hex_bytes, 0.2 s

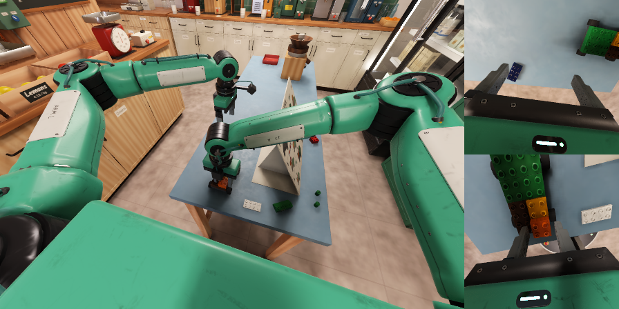R -32 495 290, 0 100 -1, 94 0 -35, 44. L -22 401 521, 0 100 0, -35 0 -94, 110. Base. Head 17 50. Camera 573, 0 77 64, 100 0 0

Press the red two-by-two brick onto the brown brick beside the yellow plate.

7CD91A6FF805802871863800800800800800800000800800800800800
